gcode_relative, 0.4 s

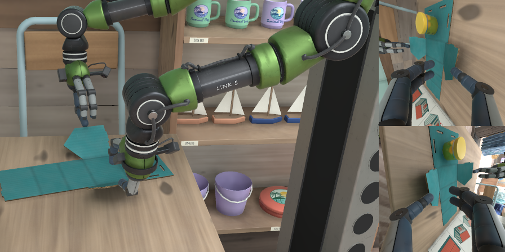R 494 -234 834, 0 74 -67, 0 67 74, 30, tips 0 -25 145, 12 22 146, -12 22 146. L 492 26 831, 0 -75 -67, 0 67 -75, 31, tips 0 26 146, 12 -22 147, -12 -22 146. Base. Camera 802 922 1384, -41 -81 -43, -90 42 8

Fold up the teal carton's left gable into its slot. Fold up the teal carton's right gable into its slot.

T1 G91 G1 X0.7 Y14.0 Z19.9 A0.0 B0.0 C0.0 S26.0
T1 M100 (thumb) 0.0 1.4 -0.5
T2 G91 G1 X0.9 Y-15.9 Z21.3 A0.0 B0.0 C0.0 S25.4
T2 M100 (thumb) 0.0 -2.0 -0.7
